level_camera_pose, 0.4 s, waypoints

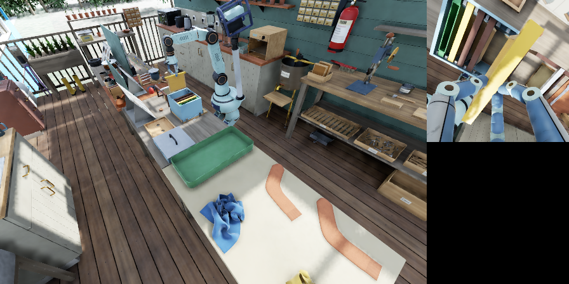R -358 635 1481, 3 100 -6, -60 7 80, 13, tips 0 -25 147, 4 5 145, -11 5 144. Base. Camera 984, -3 70 71, 100 5 0
R410659620503600494440507580013t500500500i500500500m500500500 B500500500

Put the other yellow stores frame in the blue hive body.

R412663617503600493440507580000t500518492i498486495m500492498
